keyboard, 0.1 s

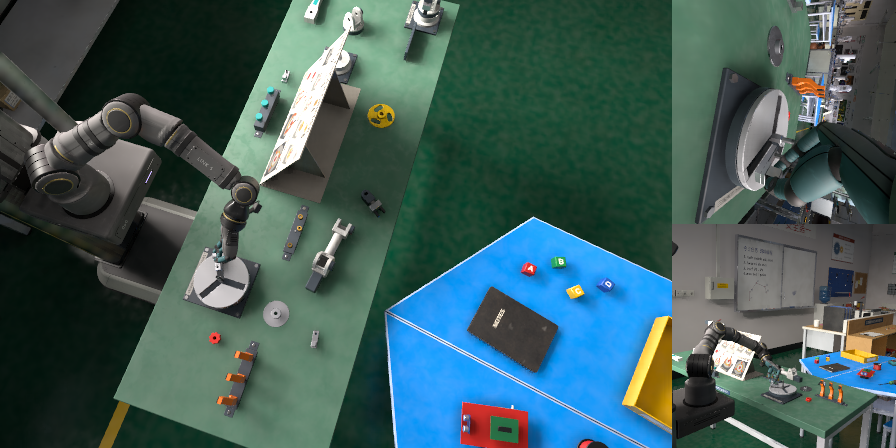R -325 1136 290, -69 71 -15, 21 0 -98, 3, tips 13 27 104, 13 48 105, 6 37 54. Base. Camera 1212, 0 95 32, 100 0 0

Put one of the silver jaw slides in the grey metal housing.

> d1 f2 s1 j1 x3
